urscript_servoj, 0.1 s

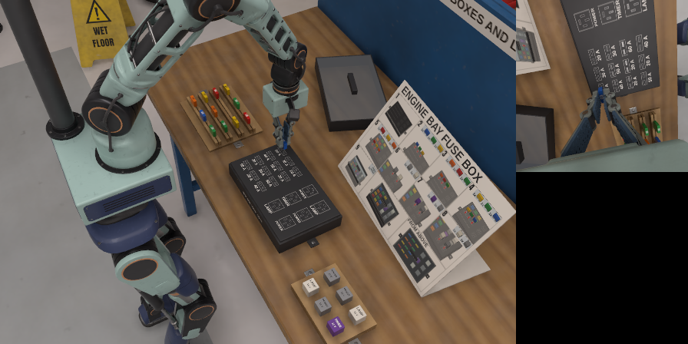R joints 39 33 38 125 -36 34 -64, 417 -39 99, -1 0 -100, -100 -1 1, 8. Torso joints 431. Base. Camera -72 -873 1156, 28 56 -78, 89 -45 -1
servoj([0.6720, 0.5745, 0.6653, 2.1737, -0.6349, 0.5990, -1.1200])
rq_move(241)
set_torso([0.431])
set_base([0.000, 0.000, 0.0000])

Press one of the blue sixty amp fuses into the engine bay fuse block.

servoj([0.6541, 0.5810, 0.6416, 2.1859, -0.6601, 0.5692, -1.0971])
rq_move(255)
